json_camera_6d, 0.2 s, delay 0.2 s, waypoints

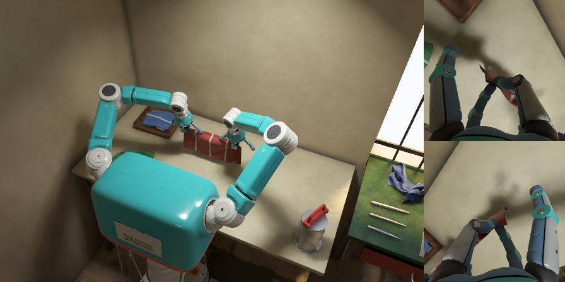R 116 14 1797, 13 49 86, -38 83 -41, 0, tips 0 -2 122, 76 0 122, 0 10 122, -85 0 118. L -117 -59 1872, 12 49 86, 39 -82 42, 0, tips 0 8 121, 75 0 122, 0 -5 119, -75 0 122. Base. Camera 1460, 0 -71 -71
{"right": {"position": [0.116, 0.014, 1.797], "rotation": [0.914, 0.275, -0.298, -0.383, 0.826, -0.413], "gripper": 0.000, "thumb": [0.000, -0.002, 0.122], "index": [0.076, 0.000, 0.122], "middle": [0.000, 0.010, 0.122], "ring": [-0.085, 0.000, 0.118]}, "left": {"position": [-0.117, -0.059, 1.872], "rotation": [-0.913, -0.286, 0.292, 0.391, -0.821, 0.416], "gripper": 0.000, "thumb": [0.000, 0.008, 0.121], "index": [0.075, 0.000, 0.122], "middle": [0.000, -0.005, 0.119], "ring": [-0.075, 0.000, 0.122]}, "base": [0.000, 0.000, 0.000]}

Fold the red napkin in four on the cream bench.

{"right": {"position": [0.125, -0.005, 1.808], "rotation": [0.911, 0.280, -0.302, -0.378, 0.860, -0.343], "gripper": 0.000, "thumb": [0.000, 0.017, 0.107], "index": [0.076, 0.000, 0.122], "middle": [0.000, -0.018, 0.101], "ring": [-0.085, 0.000, 0.118]}, "left": {"position": [-0.105, -0.079, 1.886], "rotation": [-0.910, -0.290, 0.298, 0.386, -0.856, 0.345], "gripper": 0.000, "thumb": [0.000, -0.009, 0.109], "index": [0.075, 0.000, 0.122], "middle": [0.000, 0.016, 0.104], "ring": [-0.075, 0.000, 0.122]}, "base": [0.001, 0.000, 0.000]}
